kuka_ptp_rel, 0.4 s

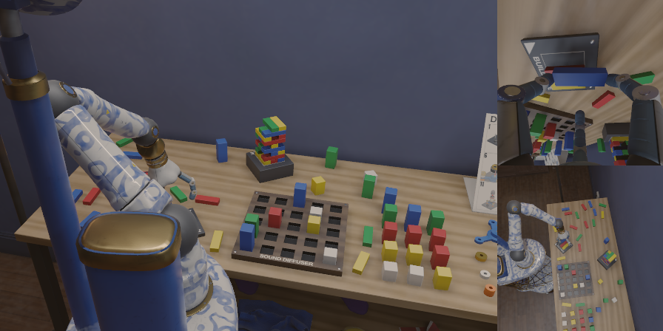R joints -74 46 -66 125 43 40 -10, 430 75 68, 10 -24 -97, 98 -13 13, 82, tips 0 -51 147, 43 26 147, -40 23 146. Torso joints 524. Base. Camera -674 -199 915, 84 5 -54, 6 -100 0

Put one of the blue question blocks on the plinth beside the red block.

PTP_REL {A1 -2.22, A2 -2.71, A3 1.08, A4 5.52, A5 0.68, A6 -5.06, A7 -3.56}
GRIP(78.7)
